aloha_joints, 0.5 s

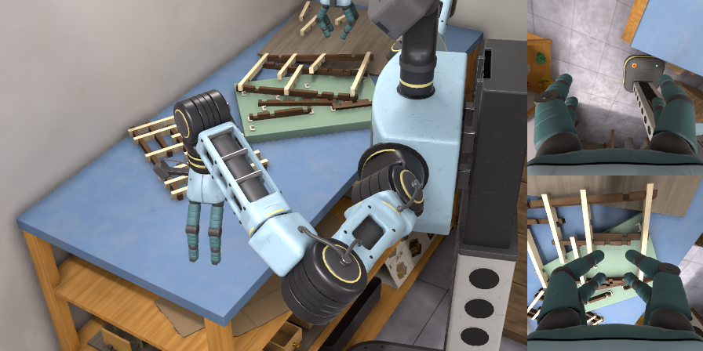R joints 62 104 -56 78 -85 98 -19, 308 -652 968, 0 0 -100, -100 7 0, 27, tips 19 -22 131, 19 21 131, -19 21 131, -19 -22 131. L joints 140 79 -106 118 -64 114 -46, 342 328 1086, 0 0 -100, 0 -100 0, 112, tips 19 65 131, 19 -65 131, -19 -65 131, -19 65 131. Torso joints 625. Base. Camera -14 1228 1911, 23 -77 -60, -97 -24 -6
[2.446, 1.374, -1.846, 2.068, -1.123, 1.997, -0.802, 1.00, 0.019, 0.065, 0.131, 0.019, -0.065, 0.131, -0.019, -0.065, 0.131, -0.019, 0.065, 0.131, 1.085, 1.807, -0.983, 1.368, -1.487, 1.703, -0.330, 0.24, 0.019, -0.022, 0.131, 0.019, 0.021, 0.131, -0.019, 0.021, 0.131, -0.019, -0.022, 0.131, 0.625, 0.000, 0.000, 0.000]

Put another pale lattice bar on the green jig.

[2.448, 1.376, -1.845, 2.070, -1.121, 1.999, -0.801, 1.00, 0.019, 0.065, 0.131, 0.019, -0.065, 0.131, -0.019, -0.065, 0.131, -0.019, 0.065, 0.131, 1.087, 1.605, -0.845, 1.220, -1.642, 1.801, -0.314, 0.24, 0.019, -0.022, 0.131, 0.019, 0.022, 0.131, -0.019, 0.021, 0.131, -0.019, -0.022, 0.131, 0.625, 0.000, 0.000, 0.000]
